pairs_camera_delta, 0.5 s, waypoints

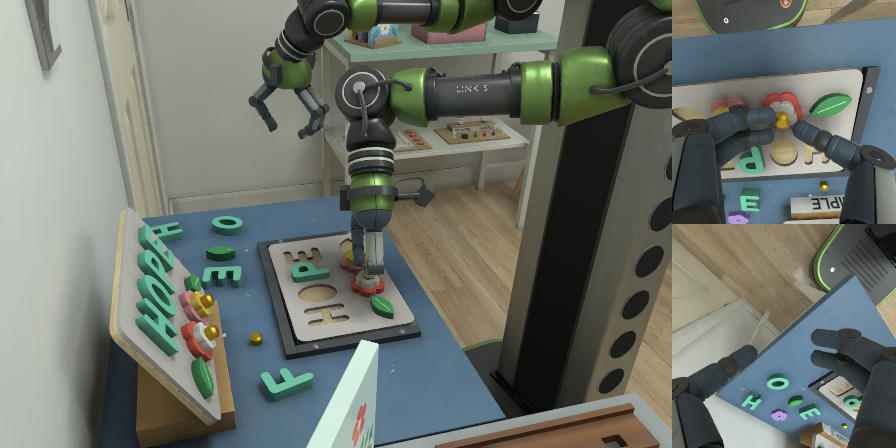R -85 -166 1068, 0 87 50, 91 21 -36, 50, tips 0 -34 131, 12 33 132, -12 33 132. L 46 66 823, 0 87 50, 8 49 -87, 16, tips 0 17 129, 12 -16 130, -12 -16 130. Base. Camera 1268, 0 -87 -50

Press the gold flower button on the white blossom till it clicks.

R: position x=+0 y=+0 z=+0 grip=+1 thumb thumb_x=+0 thumb_y=+0 thumb_z=-1 index index_x=+0 index_y=+0 index_z=+0 middle middle_x=+0 middle_y=+0 middle_z=+0 | L: position x=+0 y=+8 z=+5 rotation rx=+0.1 ry=+0.3 rz=+0.2 grip=+1 thumb thumb_x=+0 thumb_y=+0 thumb_z=+0 index index_x=+0 index_y=+0 index_z=+0 middle middle_x=+0 middle_y=+0 middle_z=+0
